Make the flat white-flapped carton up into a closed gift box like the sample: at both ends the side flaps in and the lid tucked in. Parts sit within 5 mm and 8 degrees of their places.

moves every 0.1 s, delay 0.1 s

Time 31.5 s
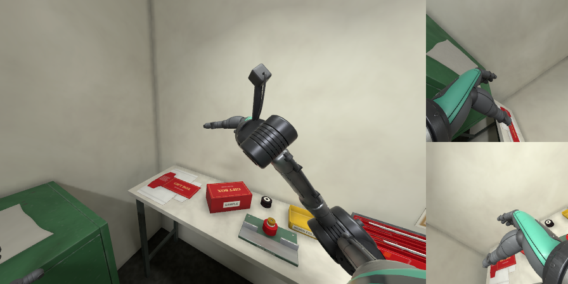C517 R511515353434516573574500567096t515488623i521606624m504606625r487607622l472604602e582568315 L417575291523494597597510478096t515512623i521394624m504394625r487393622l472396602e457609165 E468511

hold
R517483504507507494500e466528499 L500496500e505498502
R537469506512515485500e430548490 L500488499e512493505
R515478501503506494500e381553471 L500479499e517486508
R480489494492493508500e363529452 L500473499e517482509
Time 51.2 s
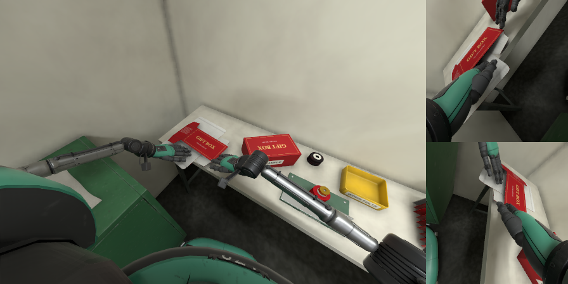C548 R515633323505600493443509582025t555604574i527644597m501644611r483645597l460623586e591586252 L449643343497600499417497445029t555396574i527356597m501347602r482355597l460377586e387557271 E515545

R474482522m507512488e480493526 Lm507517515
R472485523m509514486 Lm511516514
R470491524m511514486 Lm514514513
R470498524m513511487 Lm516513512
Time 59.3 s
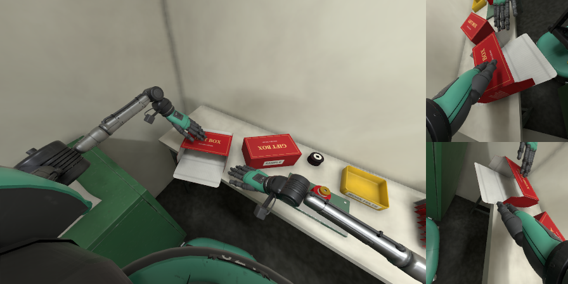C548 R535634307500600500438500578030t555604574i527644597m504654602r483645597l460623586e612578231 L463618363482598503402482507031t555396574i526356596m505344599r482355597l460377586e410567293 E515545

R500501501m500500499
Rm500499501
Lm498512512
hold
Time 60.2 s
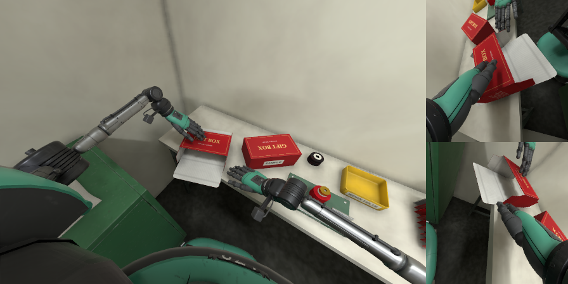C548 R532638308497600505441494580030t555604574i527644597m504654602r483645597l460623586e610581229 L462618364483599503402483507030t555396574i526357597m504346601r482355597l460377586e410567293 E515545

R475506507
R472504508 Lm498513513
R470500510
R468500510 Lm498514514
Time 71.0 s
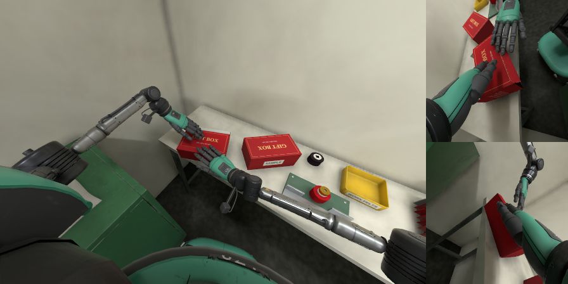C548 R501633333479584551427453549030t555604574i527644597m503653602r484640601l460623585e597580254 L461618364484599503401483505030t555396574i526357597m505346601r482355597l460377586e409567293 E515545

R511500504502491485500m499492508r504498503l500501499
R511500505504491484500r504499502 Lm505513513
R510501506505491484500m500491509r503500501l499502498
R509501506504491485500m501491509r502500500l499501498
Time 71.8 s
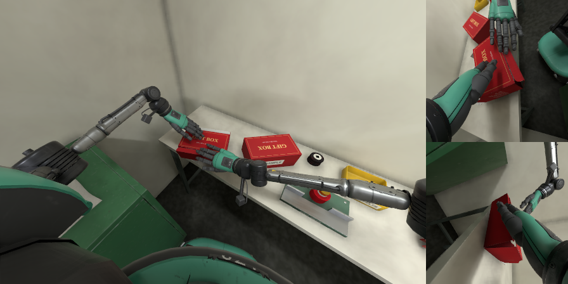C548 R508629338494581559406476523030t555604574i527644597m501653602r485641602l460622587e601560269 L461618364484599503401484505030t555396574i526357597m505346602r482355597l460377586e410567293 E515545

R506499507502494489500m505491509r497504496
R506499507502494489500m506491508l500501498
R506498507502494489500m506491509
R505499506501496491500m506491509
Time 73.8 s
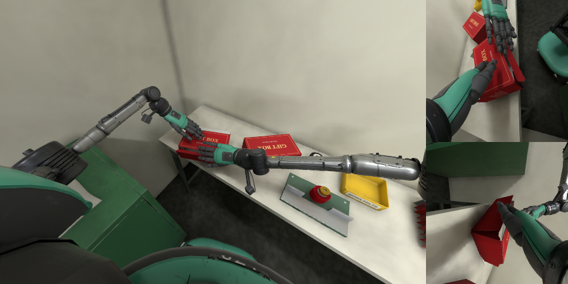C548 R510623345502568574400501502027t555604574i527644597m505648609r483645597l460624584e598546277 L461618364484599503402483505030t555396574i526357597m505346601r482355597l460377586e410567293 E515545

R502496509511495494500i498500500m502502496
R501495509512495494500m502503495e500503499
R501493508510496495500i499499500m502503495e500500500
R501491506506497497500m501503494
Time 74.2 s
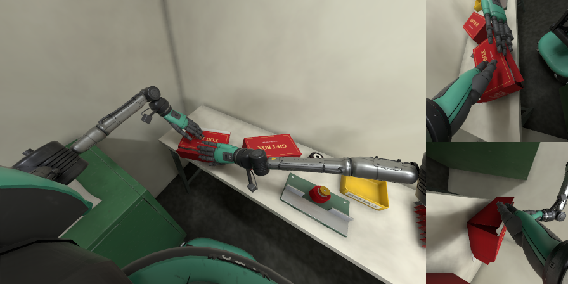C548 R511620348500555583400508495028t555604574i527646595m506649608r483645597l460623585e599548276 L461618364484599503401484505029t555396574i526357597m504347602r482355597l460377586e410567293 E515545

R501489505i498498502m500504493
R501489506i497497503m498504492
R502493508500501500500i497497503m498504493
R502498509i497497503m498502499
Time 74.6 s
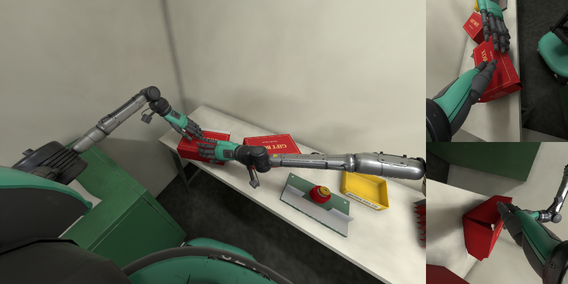C548 R511617350499552585401510493030t555604574i528644595m506653600r483645597l460623585e599546276 L461618364484599503401484505029t555396574i526357597m505347602r482355597l460377586e409567293 E515545

R502499512i496496505m499501501
R502500512m499500502
R502500510i495495507m500499503
Ri494494507
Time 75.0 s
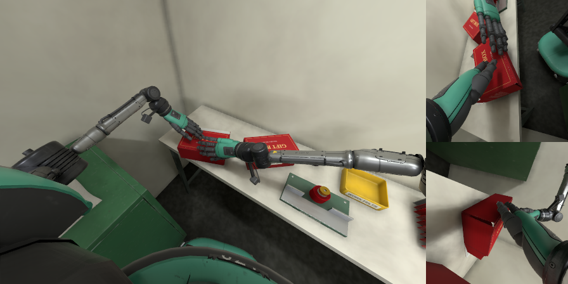C548 R511616353498552585401510492031t555604574i529645594m504655600r483645597l460623585e598545277 L461618365484599503401484505029t555396574i526357597m504347603r482355597l460377586e409567293 E515545

Ri494495506 Lm504512511
Ri494494507
Lm504511511
Ri495494507
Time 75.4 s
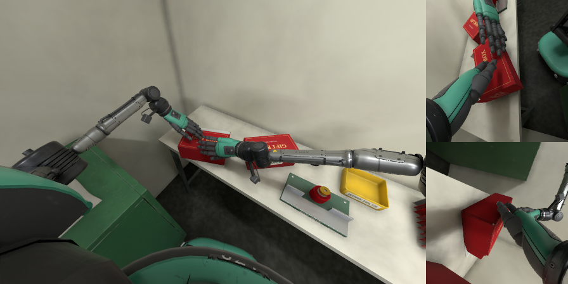C548 R512616353498552585401510492031t555604574i527645595m505654602r483645597l460623585e598545277 L461618364484599503401484505029t555396574i526357597m504347603r482355597l460377586e409567293 E515545

hold
R500499501i495494507 L499505499
R499498495 L502501501
R501496487498504501500 L503495503
R506494478492507503500i495494505 L503490503m503510509
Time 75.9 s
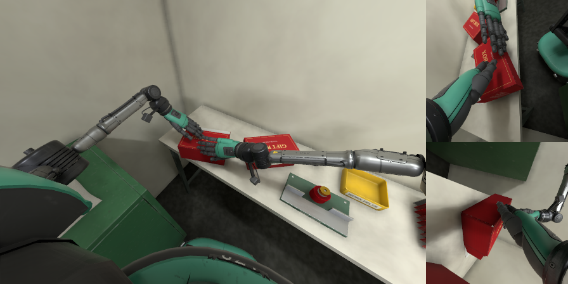C548 R511616351499552585401510492029t555604574i525641600m505654602r483645597l460623585e598545277 L461617365483599502402483505028t555396574i526357597m506349605r482355597l460377586e410567293 E515545

R512493468485511506500i499499501 L503486501500499504500m502509508
R518493461478516509500i503504496 L504484499500495502500m500506505
R520494460476519511500i505506494 L509486498501487500500m498495496
R518497465477520511500 L516493497502475498500m497491492
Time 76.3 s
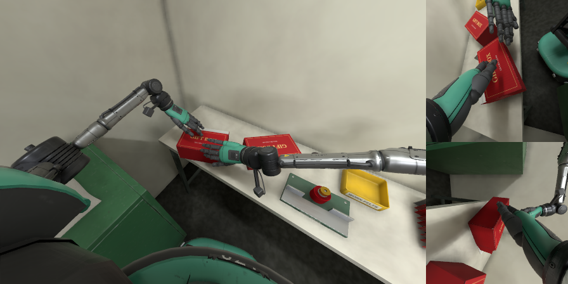C548 R517614338506570571400501508029t555604574i524641600m505654602r483645597l460623585e604538274 L463611365480598501402480501023t555396574i526357597m508359614r482355597l460377586e411565295 E515545

R515500470479521511500 L522500496503466496500m497491492e488504487
R514500473481521510500 L525503496504462495500m498493493
R514500473481521510500i500500499e512496487 L525503495504462495500m499496495
R514500473481521510500e512497486 L526502494504461494500
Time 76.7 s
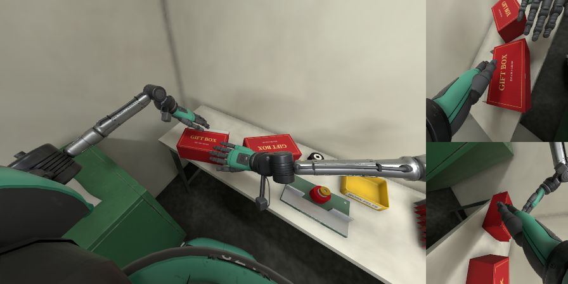C548 R524614325511588545407493536030t555604574i527643597m505654602r483645597l460623585e611535268 L472611364485599498411486456029t555396574i526357596m505348604r482355597l460377586e407567290 E515545

R514501474481521510500e514498484 L526502495504461494500m500499498
R514501474482521510500e514501482 L526503495504461494500m500499499
R515502474482521510500e514500481 L526503495503461494500
R515502474482521510500 L525503495504460495500
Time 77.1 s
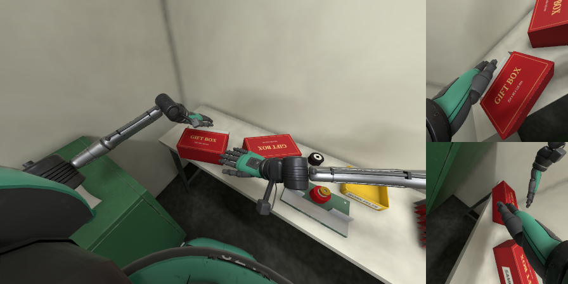C548 R530615313508598518423494563030t555604574i527643597m505654602r483645597l460623585e616534262 L482612362494600498446495416030t555396574i526357596m504346601r482355597l460377586e408572287 E515545

R513502478485517509500 L521502496503467496500
R507500487491509505500 L512501497502482498500
hold
L499501500500499500500
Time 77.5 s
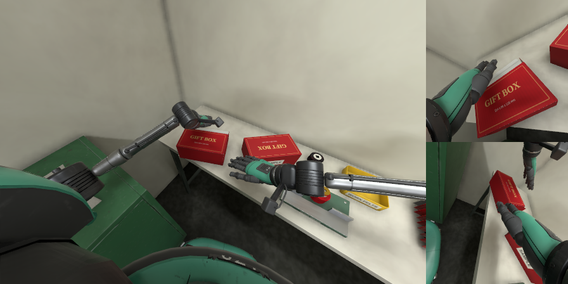C548 R534616305499600500437499577030t555604574i527643597m505654602r483645597l460623585e621535254 L489613361499600500479500402030t555396574i526357596m504346602r482355597l460377586e416579287 E515545

hold
hold
hold
R500500500
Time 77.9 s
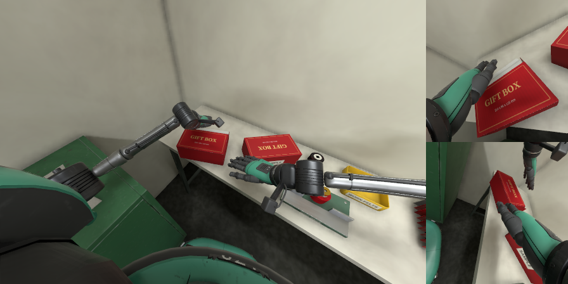C548 R534616305500600500436500577030t555604574i527643597m505654602r483645597l460623585e621534255 L489613361500600500480500402030t555396574i526357596m504346602r482355597l460377586e416579286 E515545

hold
R500500499
hold
hold
R500500500
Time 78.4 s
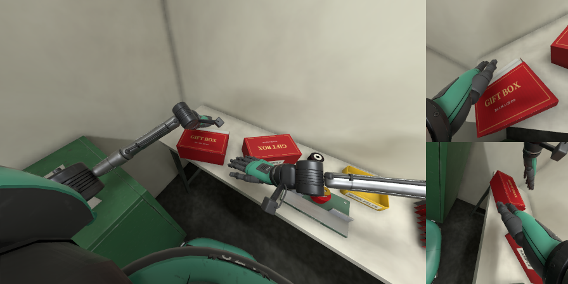C548 R534616305500600500436500577030t555604574i527643597m505654602r483645597l460623585e621534254 L489613361500600500480500402030t555396574i526357596m504346602r482355597l460377586e416579286 E515545

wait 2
Lt512507503i500501502m500501501
Lt529533516i498505506m500503502r501502502l500498497
Lt525567532i496510508m500513506r503506504l502498498
Lt493595539i495511508m500519506r504508505l506498498
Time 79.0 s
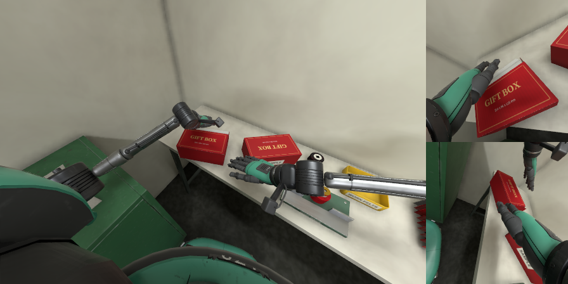C548 R534616305500600500436500577030t555604574i527643597m505654602r483645597l460623585e621534255 L489613361500600500480500402036t568404578i526358599m504347603r482356598l460377586e416579286 E515545

Lt448603524i496508505m500517503r504511505l508498498
Lt437578503i498504502
Lt452544491m500504499r501505501
Lt477519489
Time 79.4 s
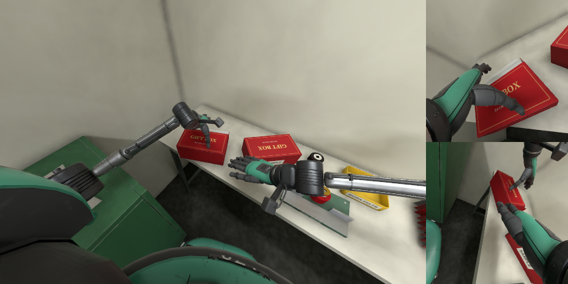C548 R534616305500600500436500577030t555604574i527643597m505654602r483645597l460623585e621534255 L489613361500600500480500402096t539517617i521370607m505368609r487368604l468375584e416579286 E515545

Lt493508494
L500501500t497500498i500502502m499503502r500502502l501501501
L499508500t499500500i500501501m499501501r500504504l502503504
L497518499500501500500t499497502i500502502r500504504
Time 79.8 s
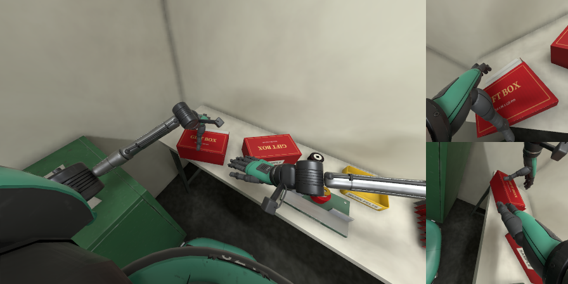C548 R534616305500600500436500577030t555604574i527643597m505654602r483645597l460623585e621534255 L489613361500600500480500402096t516536607i521371607m504370608r487370604l469376584e416579286 E515545

L497523498t500497503i500503503m500503503l501502502
L497522499t500499501i500501501m500501501r500504503l501503503
L498515499i500501501m500502501r500502501
L499508499500501500500t500495504i500506505m500506505r500507505l501505505
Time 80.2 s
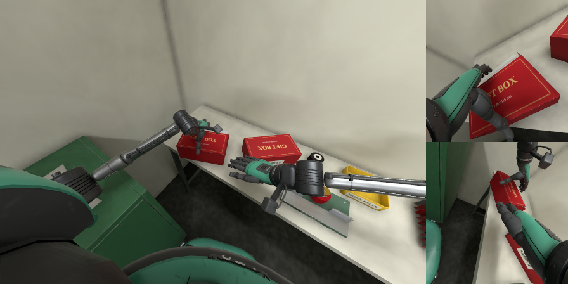C548 R534616305500600500436500577030t555604574i527643597m505654602r483645597l460623585e621534255 L488621360500600500479500402096t515533610i521373610m504373611r487374609l471380590e416581284 E515545

L500502500t500490508i500512509m500511509r500511508l500508507
L499501500500501500500t500488508i500513509m500512509r500511508l500512509
L497501502500503500500t500490506i500513508m500513508r500511507l500511508
L494502504500507500500t499491504i500502501m500513506r500512505l500508505
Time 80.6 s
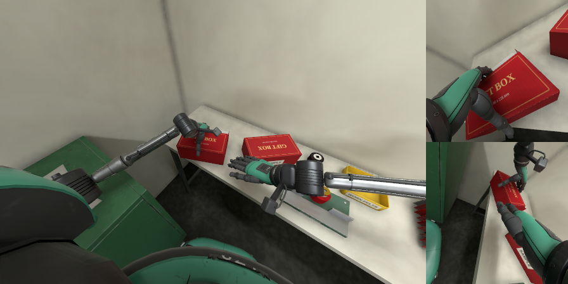C548 R534616305500600500436500577030t555604574i527643597m505654602r483645597l460623585e621534255 L488623360500600500478500403096t516528615i521382617m504382619r487384616l472390598e415581283 E515545

L488502508500515500500t498502499i500499499m500512505r500512504
L481503512499523501500t498504497i500501500m500506502r500499500l500501501
L475503517499531501500t498499500i500506503m500496499r500499501l501499499
L474502519499537500500t498495502m500495498r500499501
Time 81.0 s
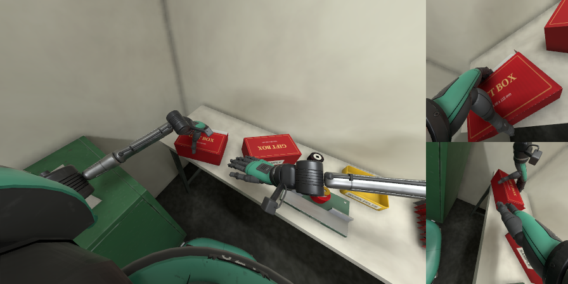C548 R534616305500600500436500577030t555604574i527643597m505654602r483645597l460623585e621534255 L484623363499600500460500408096t517528614i521383617m504396625r487394621l471395602e411577284 E515545

L480501515499540499500r500501500
L488500509500541499500r500503501
L496501504500541499500i501506503l499500500
L500501502500541499500t498500500r501501500l499501501
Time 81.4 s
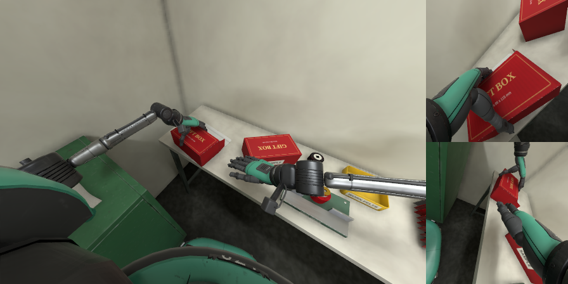C548 R534616305500600500436500577030t555604574i527643597m505654602r483645597l460623585e621534255 L476623369499600500420499440096t518524616i520384618m504391623r487391621l472394601e407570288 E515545

L501500501500541500500r501502501l500499500
L501501501500542500500
L501501500500542500500
L501501500500541500500l500502501
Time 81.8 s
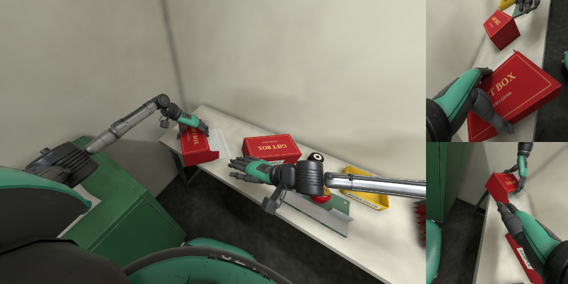C548 R534616305500600500436500577030t555604574i527643597m505654602r483645597l460623585e621534255 L476623369500600501400500492096t517525616i521384618m504391623r488392621l472393600e416569296 E515545

L503501499500540500500
L506501497499541501500
L510501494500541501500r500503501l500499499
L512501492500541501500
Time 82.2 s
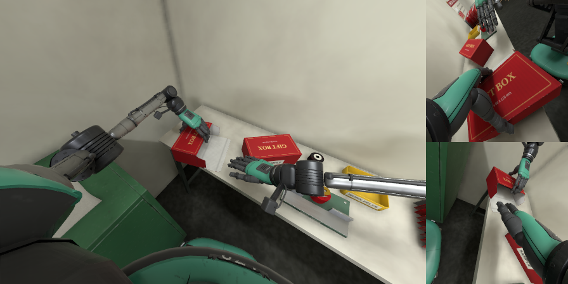C548 R534616305500600500436500577030t555604574i527643597m505654602r483645597l460623585e621534255 L477623369501600501411500546096t518525616i521384618m504391623r488392621l472394601e431565306 E515545

L513502492500541501500
L514502492500541501500
L514502492500541501500
L513502491500541501500
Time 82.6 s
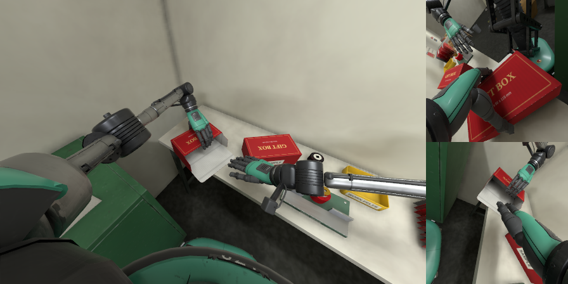C548 R534616305500600500436500577030t555604574i527643597m505654602r483645597l460623585e621534255 L482623366501600501449500586096t518525616i521384618m504391623r487392621l472393600e450557313 E515545

L512501490500541501500
L512501490500540501500
L509502493500536501500
L507502496500530501500
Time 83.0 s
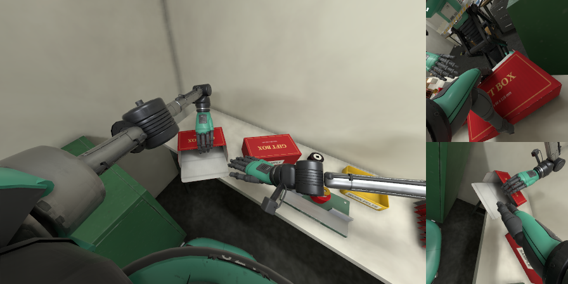C548 R534616305500600500436500577030t555604574i527643597m505654602r483645597l460623585e621534255 L487623362501600500502500600096t518525616i521384618m504391623r487392621l472393600e468551313 E515545

L504502498500522501500
L503501500501516501500e496502501
L501502500501512500500e488499504
L499503498500507500500t496499500
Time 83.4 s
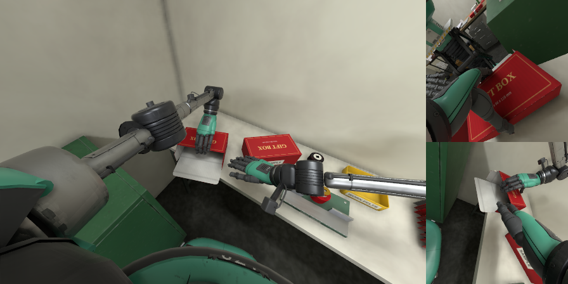C548 R534616305500600500436500577030t555604574i527643597m505654602r483645597l460623585e621534255 L490622362501600500534500594096t518525616i521384619m504391623r487392621l472393600e471552312 E515545

hold
hold
hold
L500500500
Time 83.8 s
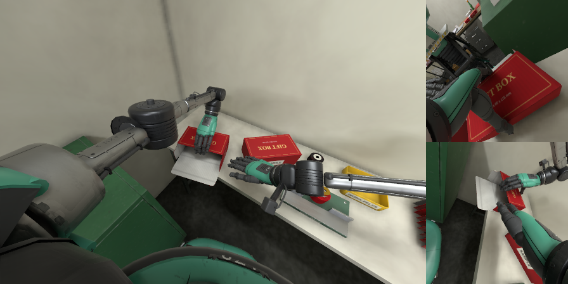C548 R534616305500600500436500577030t555604574i527643597m505654602r483645597l460623585e621534255 L490623361501600500540500592096t517525615i521384619m504391623r487392621l472393600e469551312 E515545

hold
Lt499499500
hold
L500500500500500500500
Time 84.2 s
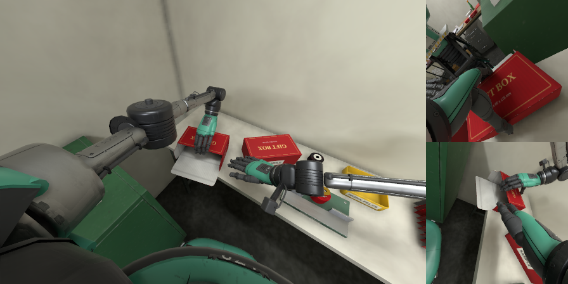C548 R534616305500600500436500577030t555604574i527643597m505654602r483645597l460623585e621534255 L489623361501600500540500592096t516525615i521384619m504391623r488392621l472393600e468551313 E515545

hold
hold
L500500500
Lt500499501i500505502r500502501
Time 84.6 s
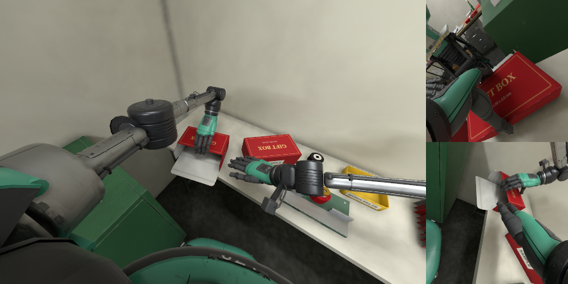C548 R534616305500600500436500577030t555604574i527643597m505654602r483645597l460623585e621534255 L489622361501600500540500592096t517525615i521384619m504391623r488392621l472393600e468551312 E515545

L500501500500499500500i500502501r500501500
L500502501500498500500t500500499i500499500r500500499
L500501501500497500500t499501498i500499499m500499499r500499499l500499499
L500499500500496500500t499503498i500499499m500498499r500499499l500498499
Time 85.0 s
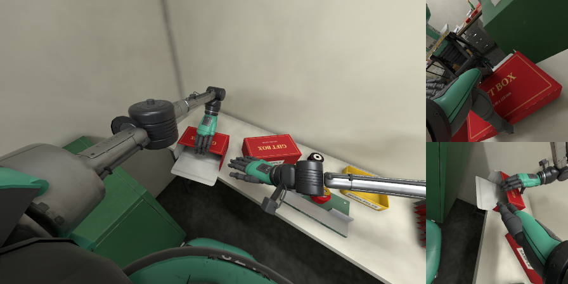C548 R534616305500600500436500577030t555604574i527643597m505654602r483645597l460623585e621534255 L490623361501600500539500592096t517524616i521383618m504391623r488391621l472393600e470551312 E515545

L500492500500496500500t498506497i500500499m500497498r500498499l500497498
L499483500500496500500t499507496i500498498m500496497r500497499l500496498
L495478501501490501500t500512490i500490492m500486490r500489493l499489491
L489481501502479502500t501508493i500488490m500483488r500482486l498486486
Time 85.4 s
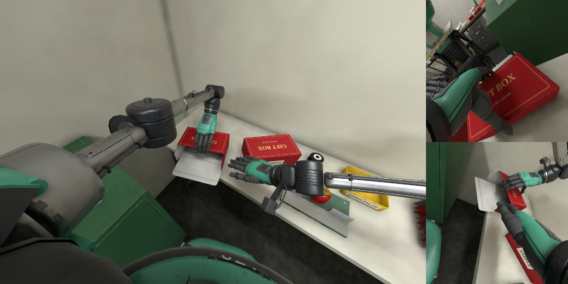C548 R534616305500600500436500577030t555604574i527643597m505654602r483645597l460623585e621534254 L490620361501600500534500594096t515528614i521381616m504388621r488388619l472390598e466550313 E515545

L483486502504468502500t500505495i500491492m500486490r500485488
L479491503505461502500m500492495r500491492
L477493504505457502500m500497498r500496496e445502498
L476494504505455503500r500498498l499497496e446501494
